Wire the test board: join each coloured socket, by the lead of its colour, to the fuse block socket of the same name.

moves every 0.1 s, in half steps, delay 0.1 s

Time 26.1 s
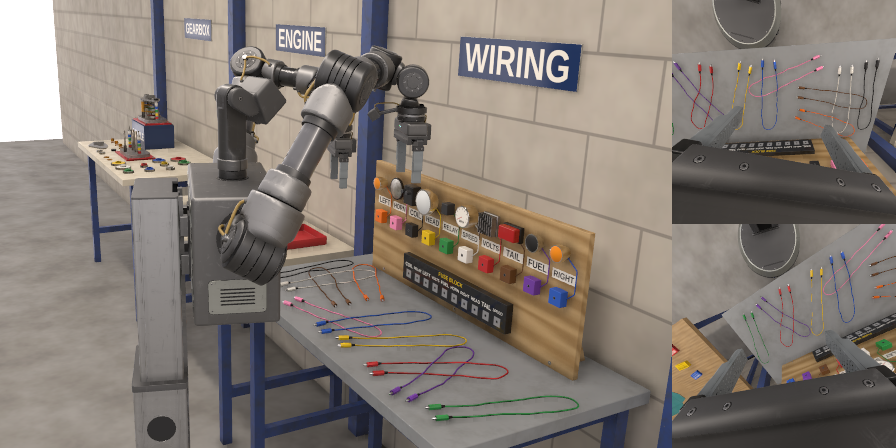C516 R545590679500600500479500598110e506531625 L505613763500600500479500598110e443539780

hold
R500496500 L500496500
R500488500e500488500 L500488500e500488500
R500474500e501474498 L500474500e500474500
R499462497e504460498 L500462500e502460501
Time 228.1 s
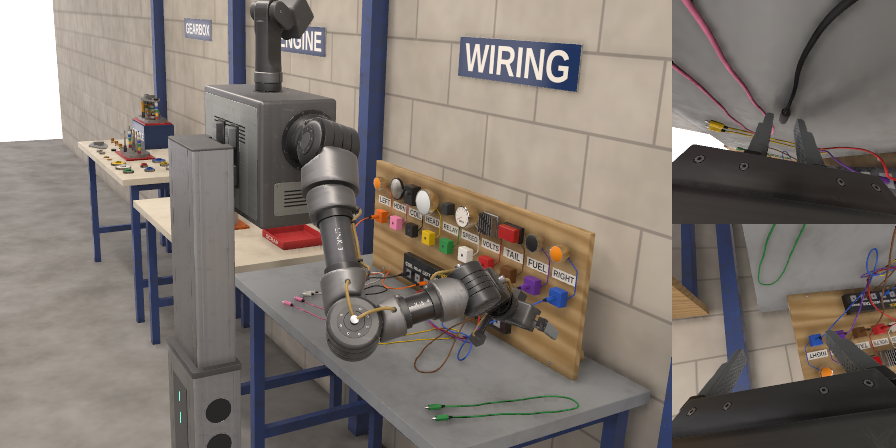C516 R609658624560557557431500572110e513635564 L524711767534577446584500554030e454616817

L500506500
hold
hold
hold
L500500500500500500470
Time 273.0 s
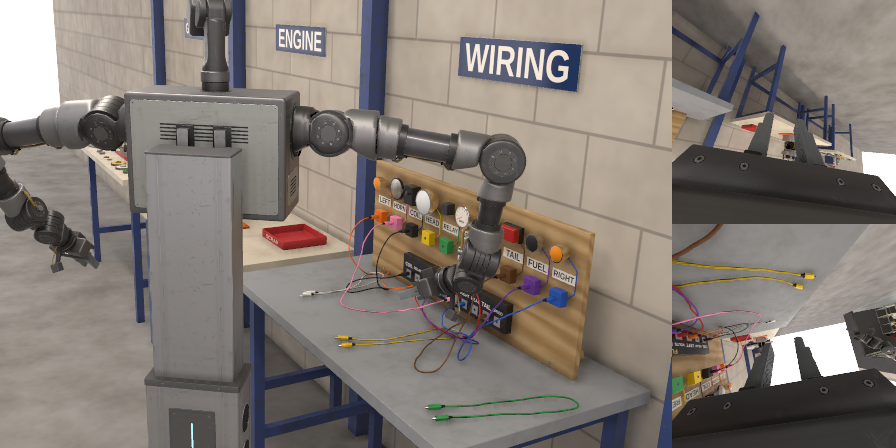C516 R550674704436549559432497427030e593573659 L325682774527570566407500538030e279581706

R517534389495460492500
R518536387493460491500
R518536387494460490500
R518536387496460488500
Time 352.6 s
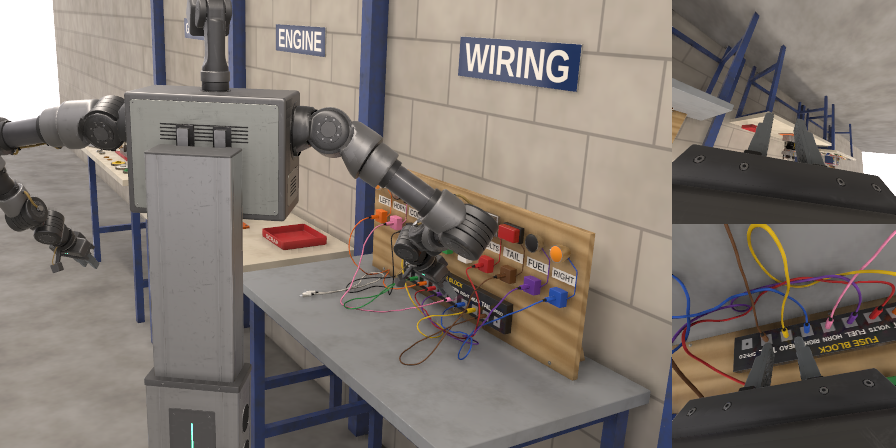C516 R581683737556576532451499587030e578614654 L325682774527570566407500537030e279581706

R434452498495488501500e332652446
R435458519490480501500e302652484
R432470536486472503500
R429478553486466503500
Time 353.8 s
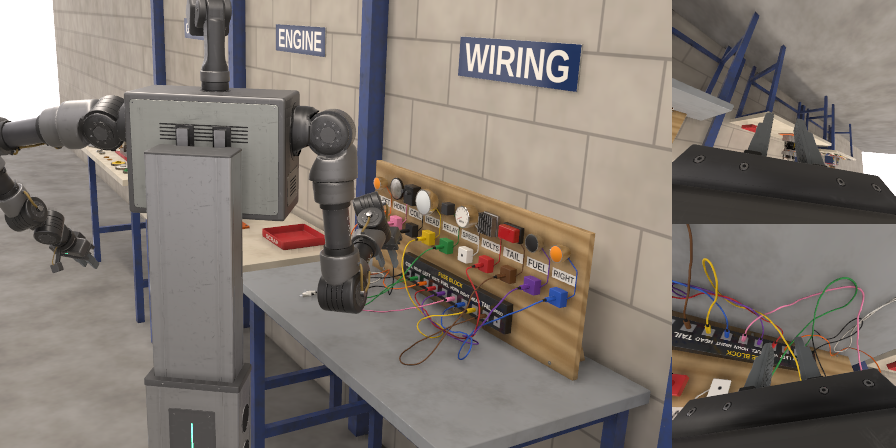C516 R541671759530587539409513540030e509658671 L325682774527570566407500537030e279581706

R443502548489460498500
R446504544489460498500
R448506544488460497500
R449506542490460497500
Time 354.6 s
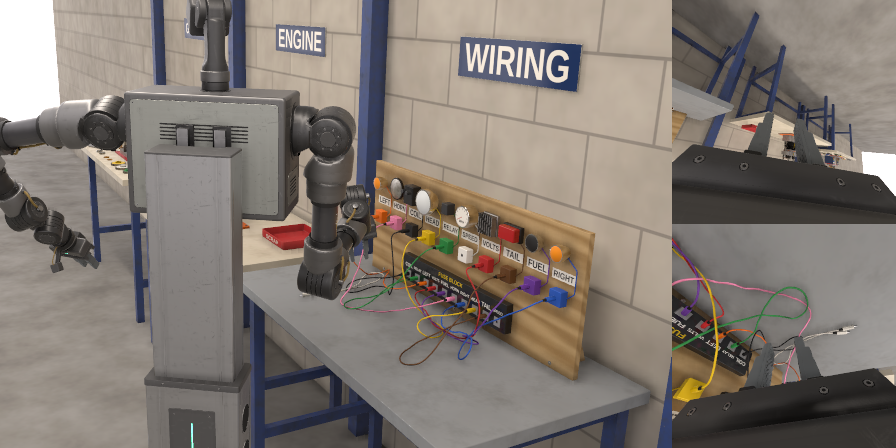C516 R521673777512592537403519484030e496656691 L325682774527570566407500537030e279581706

R460512536492460498500e485490533
R461514537493460496500
R463516534493460496500
R464516532493458496500
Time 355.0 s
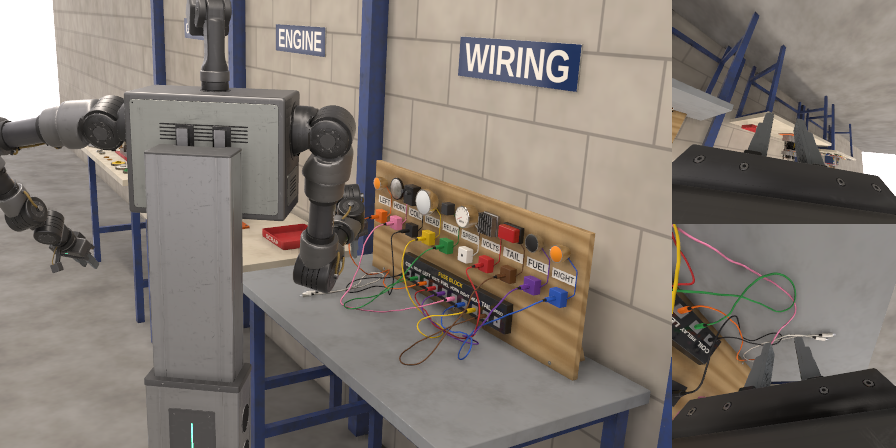C516 R512675785504594534412520457030e492654698 L325682774527570566407500537030e279581706

R467516532492458498500
R470518531492460498500
R470518531493460496500
R474520529495460497500
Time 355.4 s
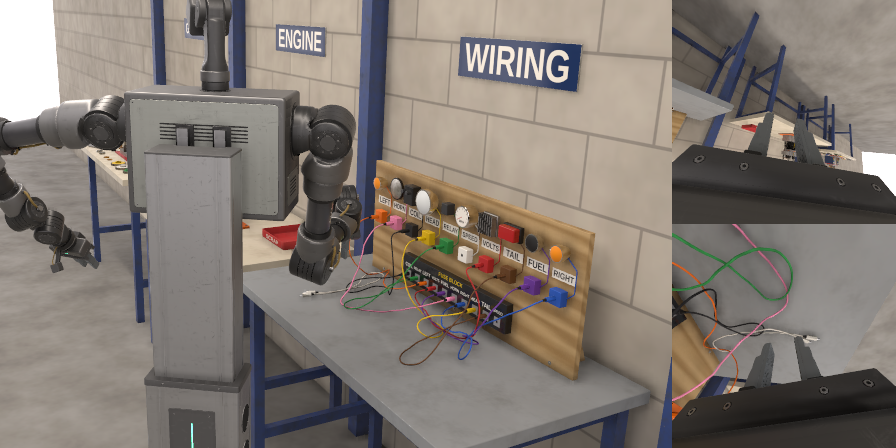C516 R506679791497596529428518433030e490652705 L325682774527570566407500537030e279581706

R475522527495458497500
R477522526492458498500
R477524526493460496500
R480524525493460496500
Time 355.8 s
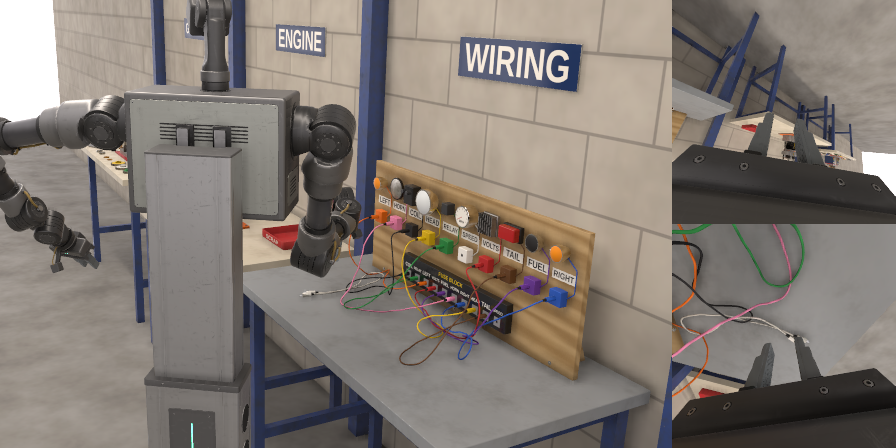C516 R501683796492597523451516415030e490649712 L325682774527570566407500537030e279581706

R483526525493460496500
R487526522492460498500
R488528521492460498500
R488528521493460496500
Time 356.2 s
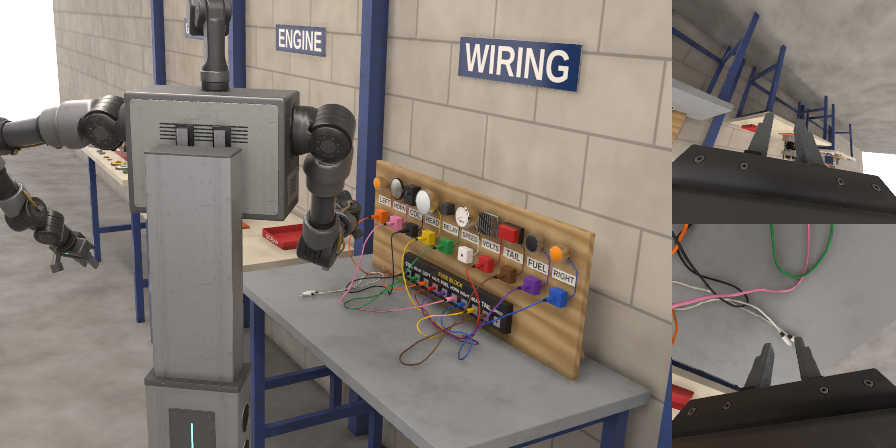C516 R498689801489598515476512404030e493645719 L325682774527570566407500537030e279581706

R490528520491458495500
R493528519491460495500
R496528519491460495500e530472539
R496532519494460494500
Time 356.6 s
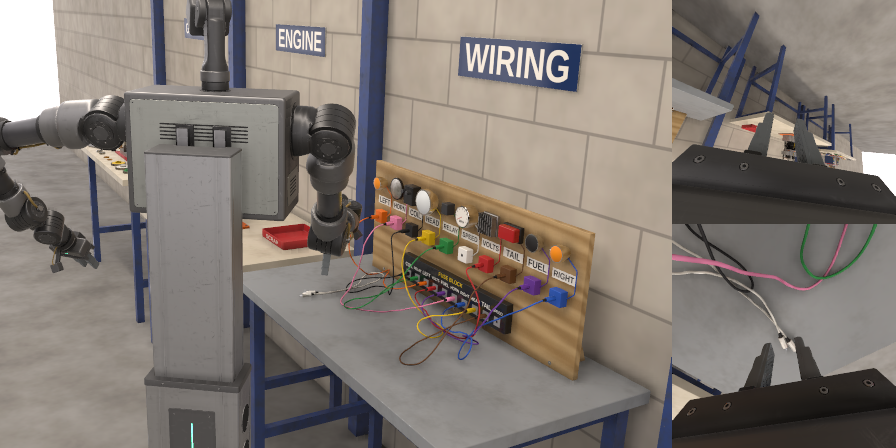C516 R496694805489599506504507400030e499640727 L325682774527570566407500537030e279581706

R499534518494460494500
R501534514494466494500
R503530511493474496500
R502524508497482498500
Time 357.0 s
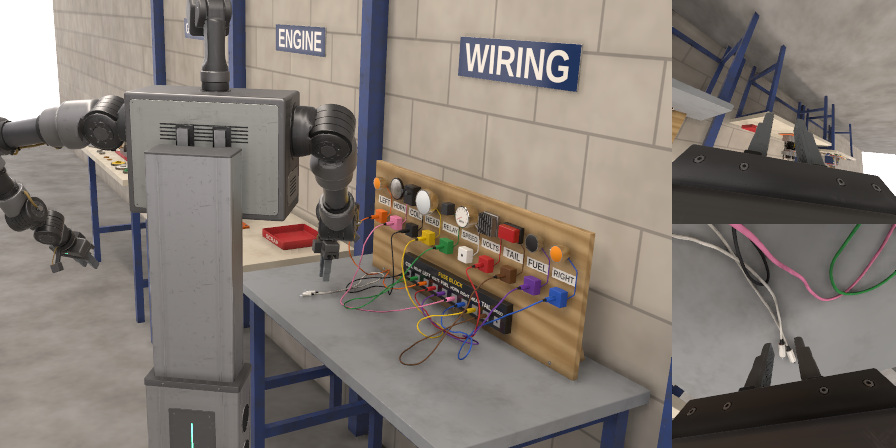C516 R495701808492600499529501404030e505633735 L325682774527570566407500537030e279581706

R501514505498490499500
hold
R500500500
hold
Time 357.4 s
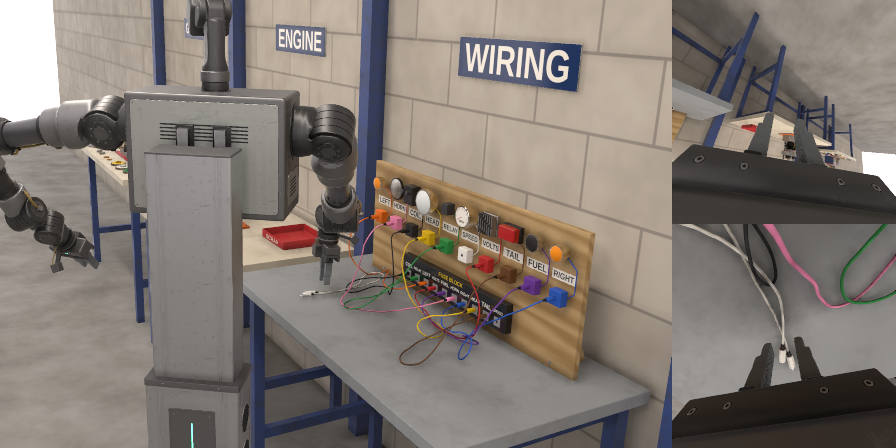C516 R496704809493600497535500406030e507629740 L325682774527570566407500537030e279581706

hold
R502506501500498500492
R503514502
R503526502
R505534503
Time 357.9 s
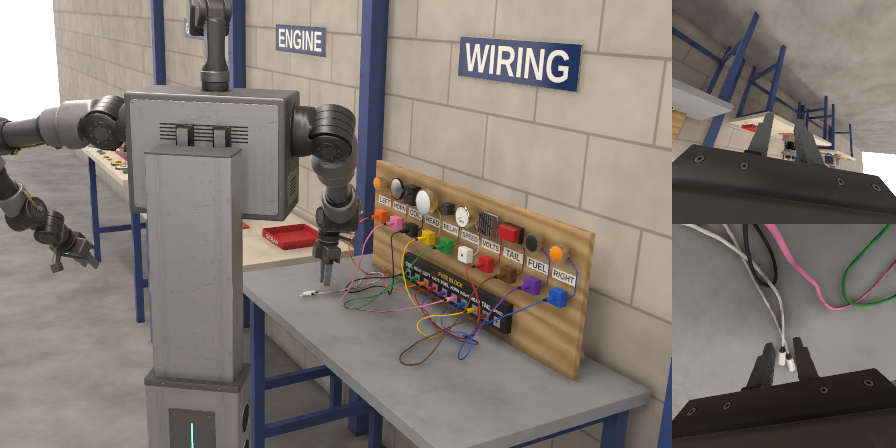C516 R496706809493600497536500407022e507629740 L325682774527570566407500537030e279581706

R505536503501500498500
R503532502
R500524500
R500514500
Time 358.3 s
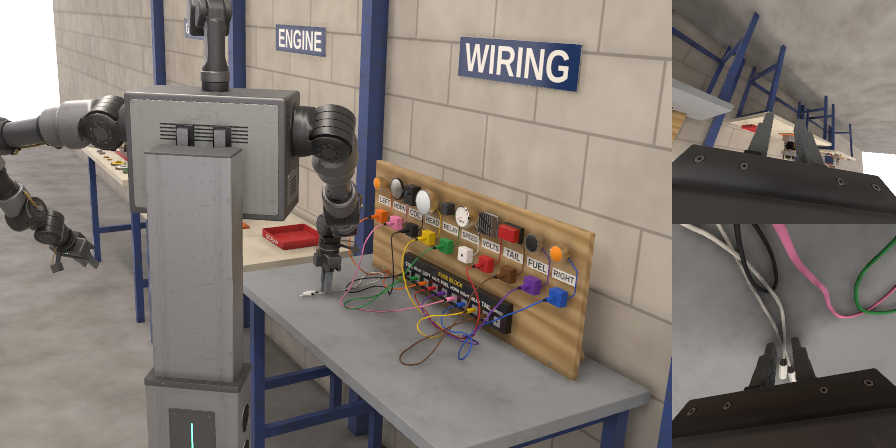C516 R497712810494600497536499407022e507625743 L325682774527571566407500537030e279581706

hold
hold
hold
R500500500500500500478
hold
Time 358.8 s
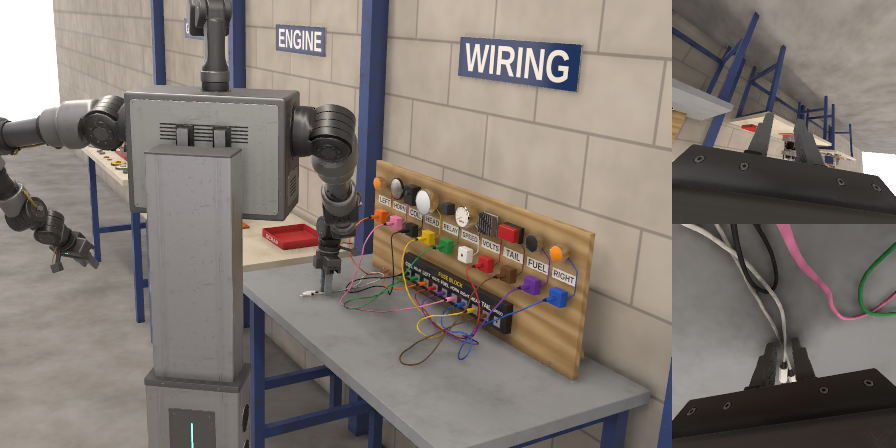C516 R497714810494600497536500407022e506624744 L325682774527570566407500537030e279581706

hold
hold
hold
hold
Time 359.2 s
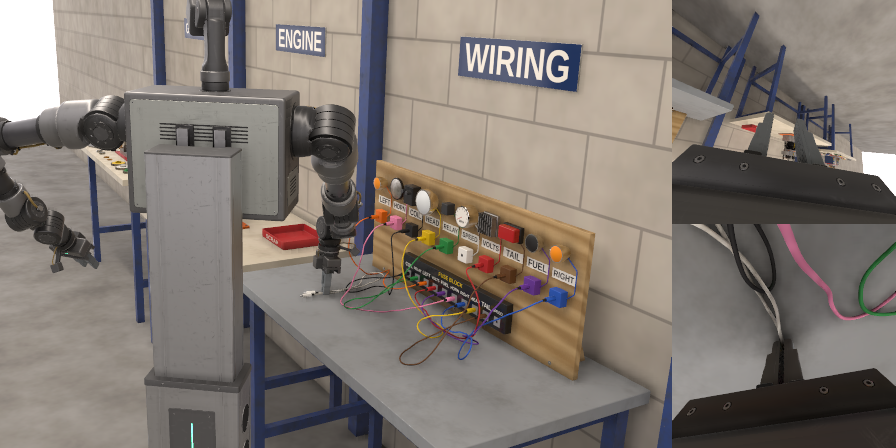C516 R497714810494600497536500407003e506624744 L325682774527570566407500537030e279581706

hold
hold
hold
R500496496
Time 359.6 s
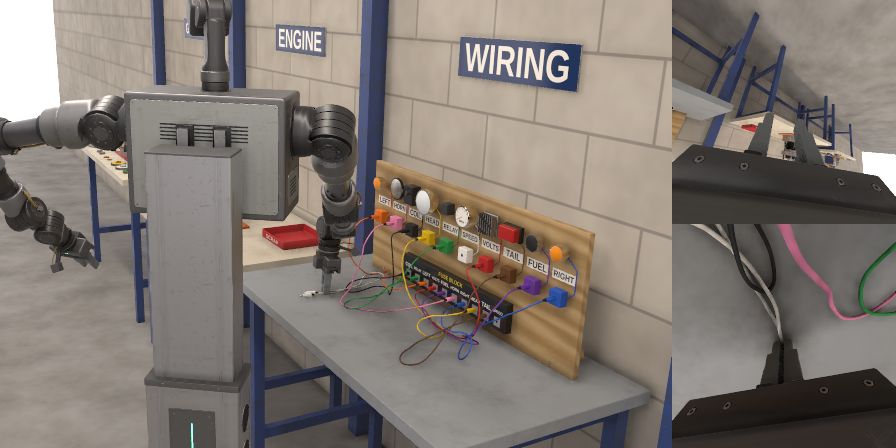C516 R497714810494600497536500407003e506624744 L325682774527570566407500537030e279581706

R502492489501500498500
R502484478500498496500
R501478463501496494500
R502474445501494491500
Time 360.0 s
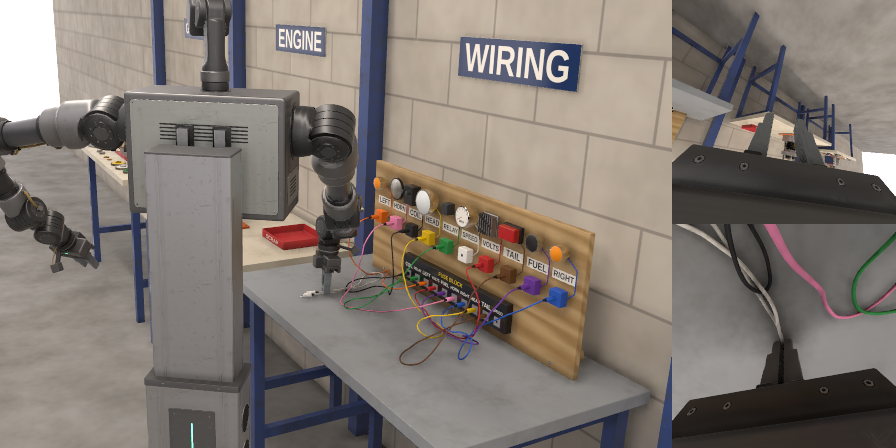C516 R497712808495600498537500407003e508629740 L325682774527571566407500538030e279581706

R506476431502494489500
R508478421502492489500
R507484414502492489500
R509490410502492489500
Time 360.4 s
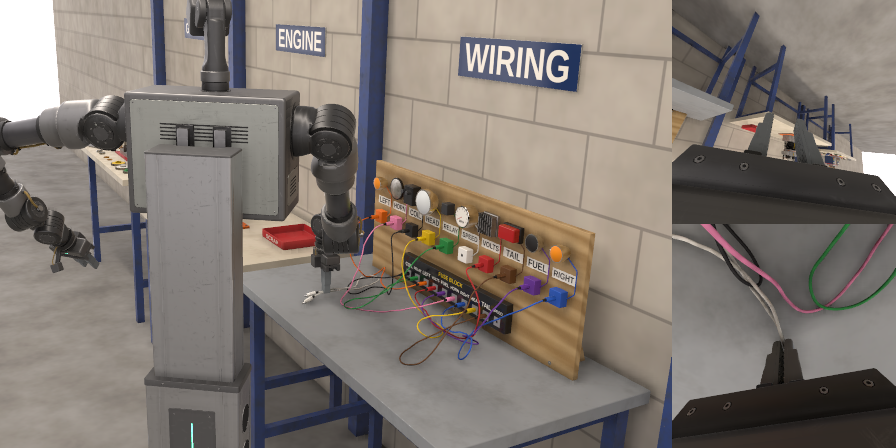C516 R497707796502600500541499409003e507642725 L325682774527570566407500538030e279581706

R510492408501492491500
R515496409501492491500
R515498409501492494500
R518502411501492494500
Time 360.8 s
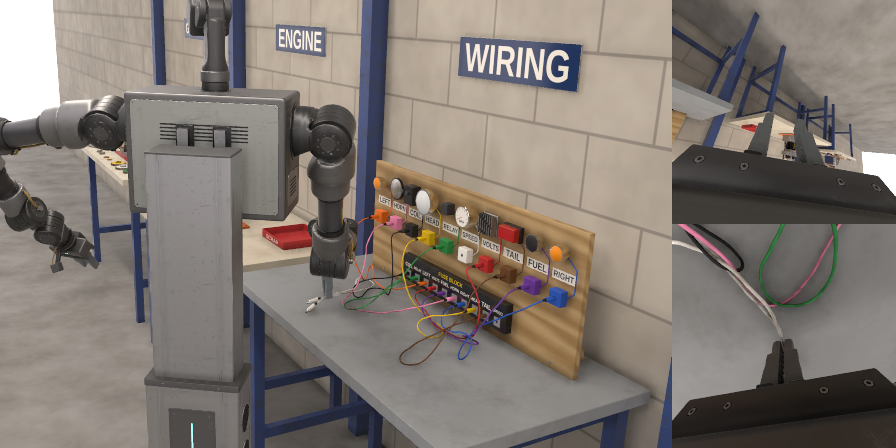C516 R500705778508600502545498411003e500651708 L325682774527570566407500538030e279581706

R520506412500492496500e477526409
R524510414501492498500e485520412
R523514416500494500500e488514416
R520518419502494501500e492510423
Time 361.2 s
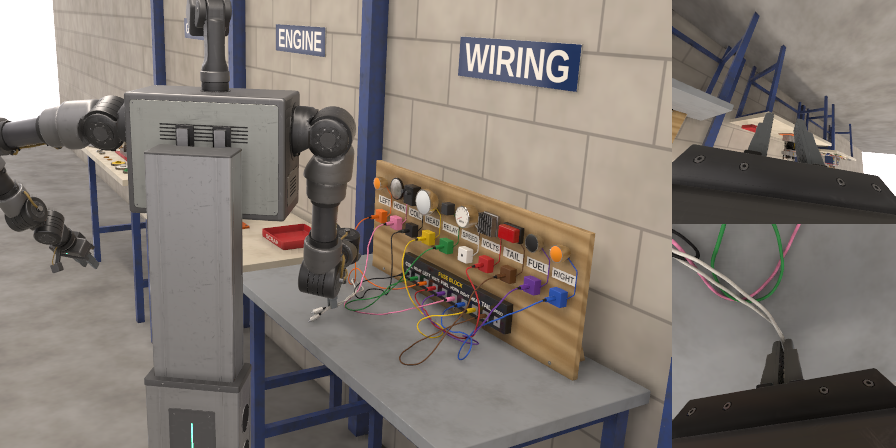C516 R503706761511599503550497414003e495657690 L325682774527570566407500538030e279581706

R517524429500494500500e502508431
R514526438500494500500e510506441
R509524454499496502500e515504455
R506518471501496503500e514500469
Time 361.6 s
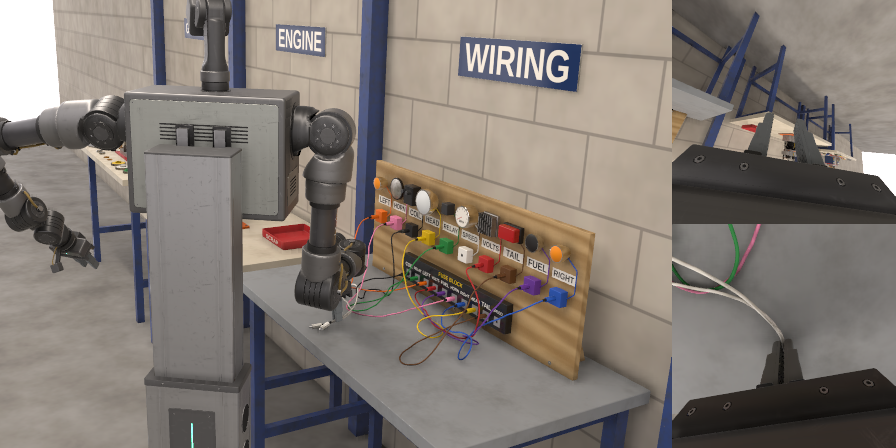C516 R507710746511599505554498416003e495658676 L325682774527570566407500538030e279581706

R504512481
hold
hold
hold
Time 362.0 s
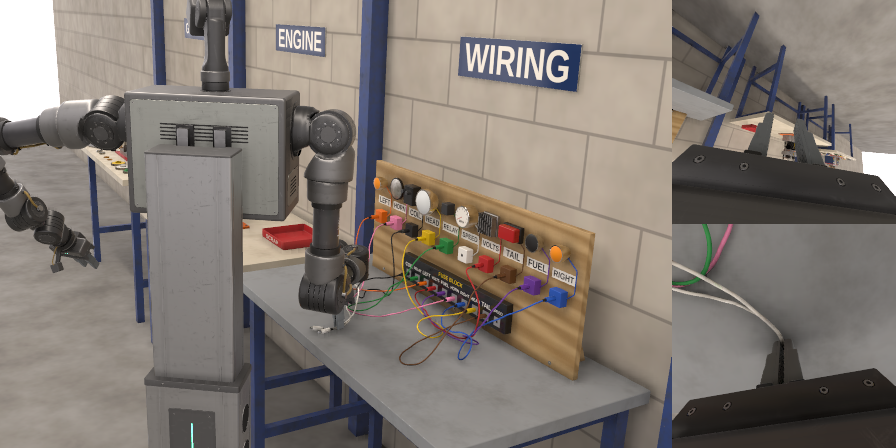C516 R508713742509599505555499417003e497659671 L325682774527570566407500537030e279581706

hold
hold
hold
hold
